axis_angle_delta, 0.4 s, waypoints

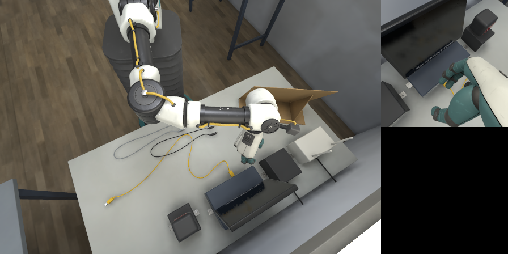R 383 -626 1051, 46 -2 -89, -62 -72 -31, 41, tips 15 18 124, 24 75 126, 6 75 125, -10 40 66, -21 39 60. Base. Camera 125 -767 1682, 4 38 -92, 100 -9 1

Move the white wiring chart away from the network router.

position: 1.6 0.0 12.8; rotation: -0.28 0.14 0.95 20.1; gripper: 4.0; thumb: 0.0 0.1 0.0; index: 0.0 0.0 -0.1; middle: 0.0 0.0 -0.1; ring: 0.0 0.0 -0.1; little: -0.1 0.0 0.0
base: 0.0 0.0 0.0
